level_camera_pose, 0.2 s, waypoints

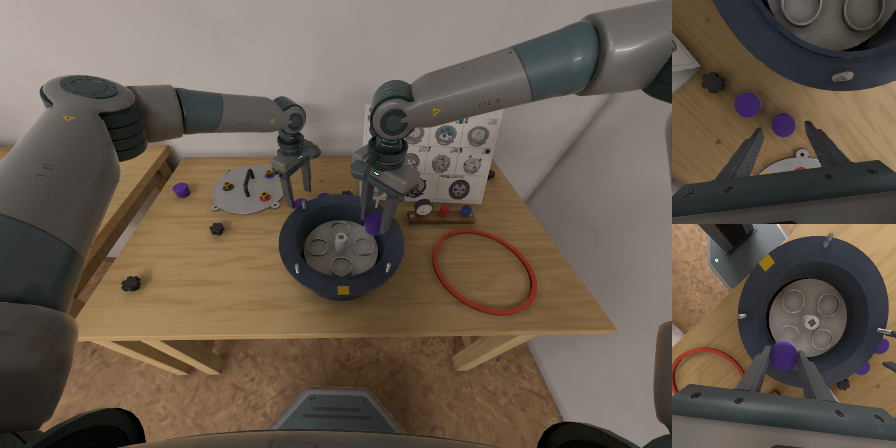R 93 435 385, 1 100 0, -69 1 73, 48. L -116 537 580, 0 100 0, -52 0 -85, 76. Base. Camera 604, 0 76 65, 100 0 0
R523609346501600500431501573048 L471634395500600500448500415076 B500500500

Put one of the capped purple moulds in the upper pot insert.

R518621345500600500431500573038
